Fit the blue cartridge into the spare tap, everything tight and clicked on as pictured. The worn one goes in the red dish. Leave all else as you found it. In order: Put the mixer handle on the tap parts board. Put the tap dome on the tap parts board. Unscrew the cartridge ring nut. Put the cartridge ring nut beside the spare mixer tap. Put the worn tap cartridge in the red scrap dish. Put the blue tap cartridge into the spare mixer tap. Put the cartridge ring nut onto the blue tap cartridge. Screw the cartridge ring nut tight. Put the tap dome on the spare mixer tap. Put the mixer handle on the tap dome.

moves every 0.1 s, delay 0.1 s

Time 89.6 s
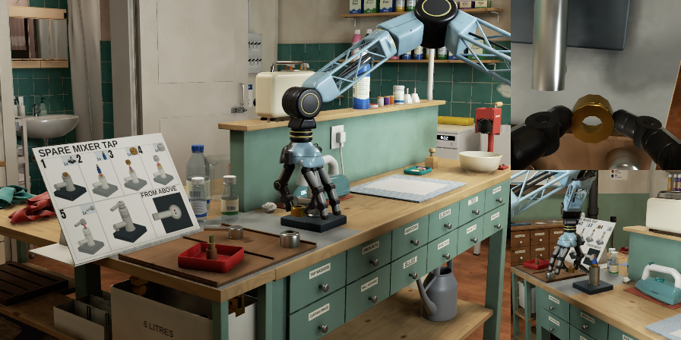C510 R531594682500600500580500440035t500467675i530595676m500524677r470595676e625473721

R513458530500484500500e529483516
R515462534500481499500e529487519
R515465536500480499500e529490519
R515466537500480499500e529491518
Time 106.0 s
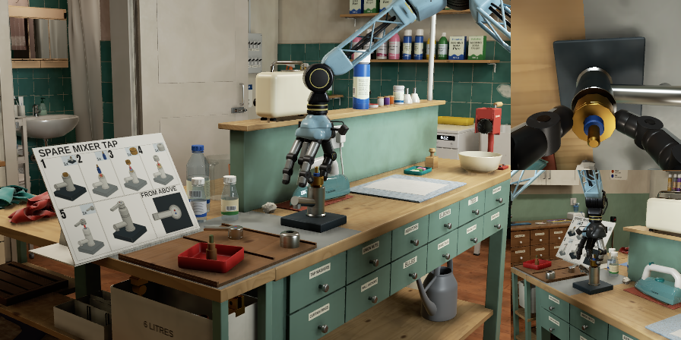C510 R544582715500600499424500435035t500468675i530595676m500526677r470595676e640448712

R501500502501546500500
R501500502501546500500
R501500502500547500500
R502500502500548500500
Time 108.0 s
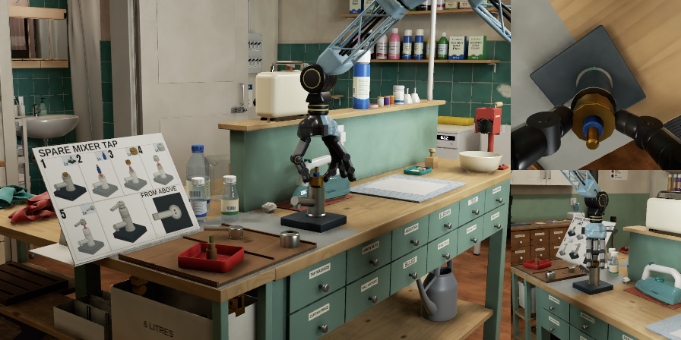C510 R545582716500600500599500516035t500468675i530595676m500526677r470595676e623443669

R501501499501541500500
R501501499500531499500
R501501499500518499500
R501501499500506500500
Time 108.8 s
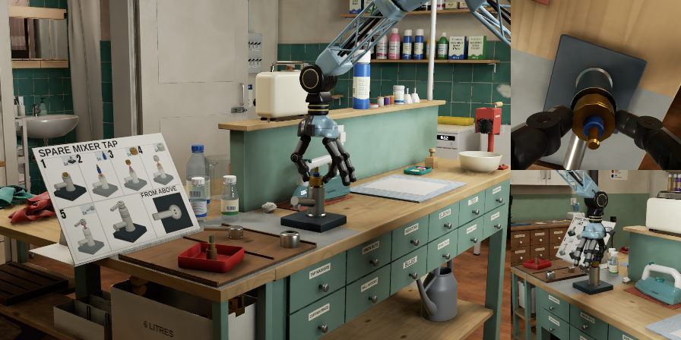C510 R545582716500600500591500459035t500468675i530595676m500526677r470595676e620445660

hold
hold
R501500500500498500500t500515496m500477492
R501501499500496500500t500504499m500494498
R501501499500496500500t500499500m500501500
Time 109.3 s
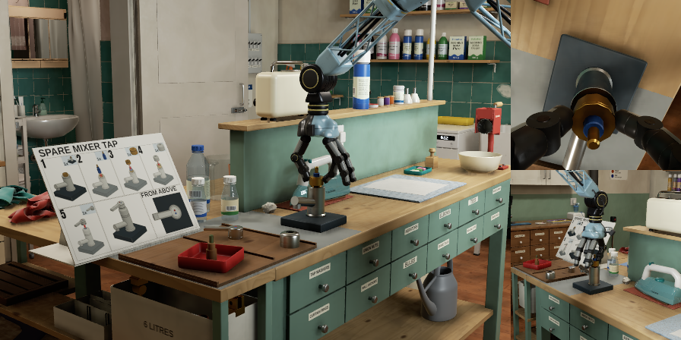C510 R545582716500600500592500460035t500467676i530595676m500526678r470595676e620445660

R501501500500495500500
R500501500500486500500m500501500
R500501500500475500500t500500499
R501500500500464500500t500497500m500503500
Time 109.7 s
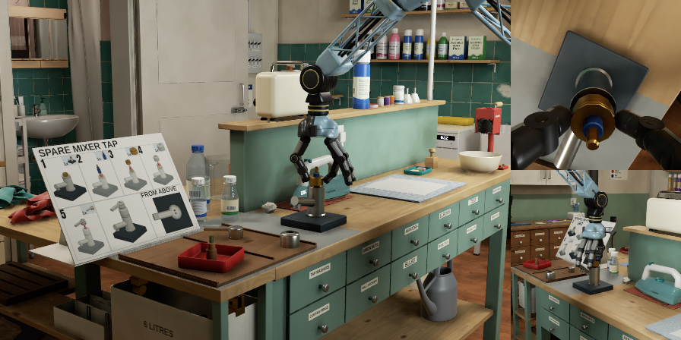C510 R545582716500600500597500476039t500465676i530595676m500528678r470595676e620444661

R501499501500455500500t500492500i500512494m500511500r500512494
R500499501499452500500t500491500i500517491r500517491
R500499501499451500500t500495500i500521487m500507500r500517490
R500500501500451500500t500499500i500517488m500502500r500516489
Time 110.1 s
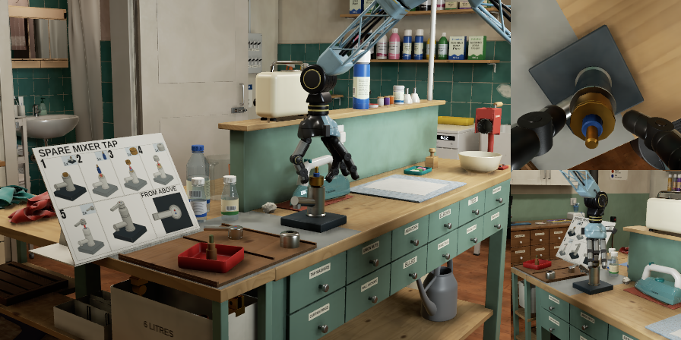C510 R545582716500600500591500541056t500458675i530609670m500537678r470608670e623443669

R500499500500451500500t500502500i500512490r500513490
R499499500499452500500i500505496r500510492
R499500501499452500500i500505496
R500500501499452500500i500505496
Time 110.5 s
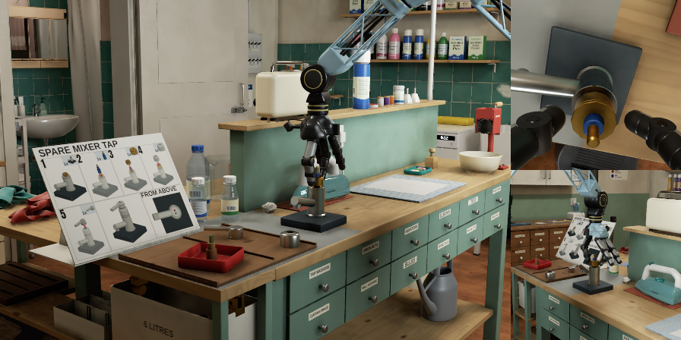C510 R544582716500600500539500592056t500459675i530621661m500538678r470623659e627442677

R500499500500452500500t500501500i500503497r500501499e510500523
R499499500500451500500r500501499
R499500501499451500500
R499500500499452500500
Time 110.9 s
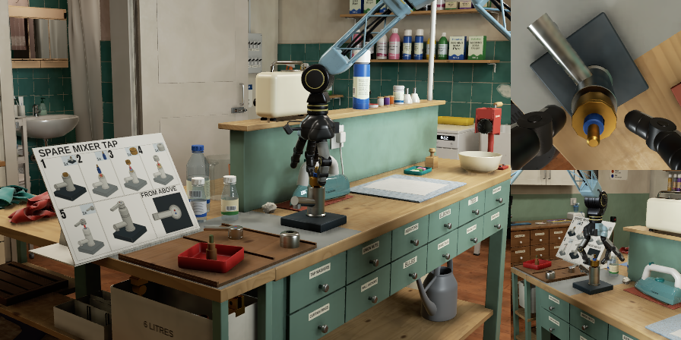C510 R544582716500600501467500594055t500460675i530624657m500538678r470624657e630442686

R500500500499452500500
R500500499499452500500
R500500500500452500500
R500500500500452500500
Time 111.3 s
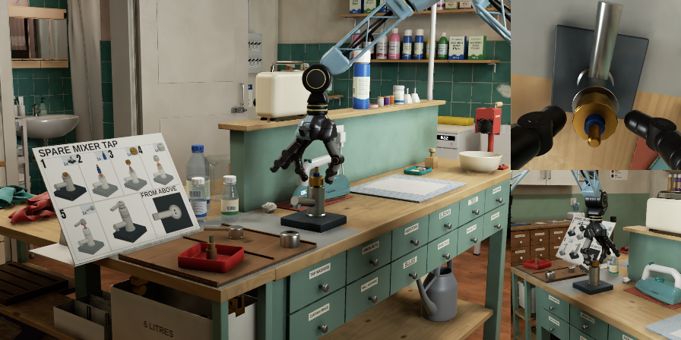C510 R544582716500600500412500547055t500460675i530625657m500538678r470625657e634443695

R500500499499452500500
R500500500499451500500
R500500500500451500500
R500500499500452500500e508508522
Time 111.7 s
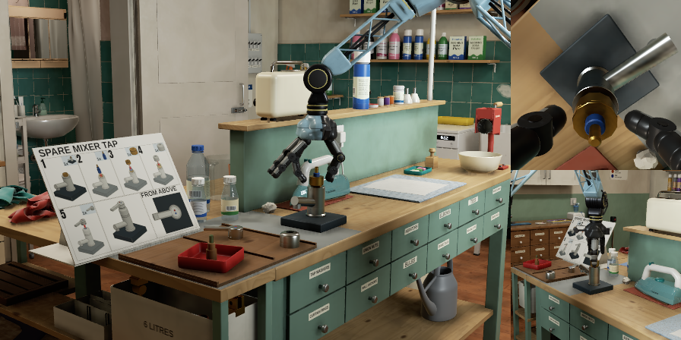C510 R544582716500600500403500475055t500460675i530625657m500538678r470625657e637445703

R500500499500453500500
R501500500500454500500
R501500499500454500500
R501499500500454500500
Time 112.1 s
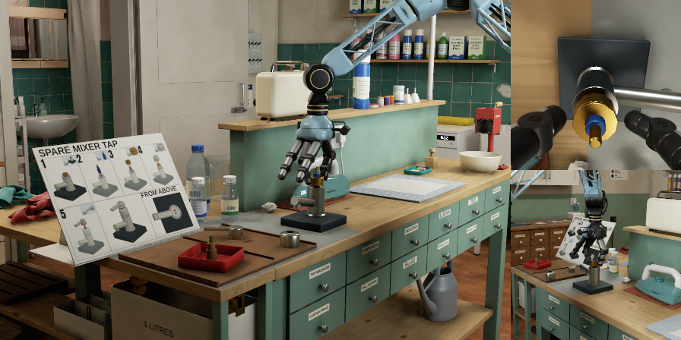C510 R544582716500600500443500418055t500460675i530625657m500538678r470625657e640449712

R501500500500454499500
R501501500500454499500e506513522
R500500500500454500500
R501500501500454500500
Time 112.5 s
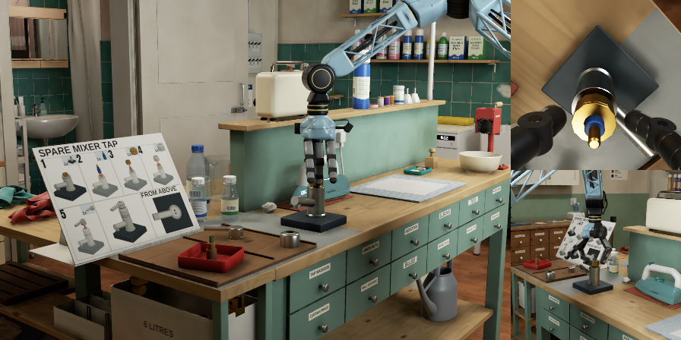C510 R544582715500600500510500401055t500460675i530625657m500538678r470625657e643453721

R501500500500454500500
R500500499500455500500
R501500501500456500500e506516518
R501500501500456500500
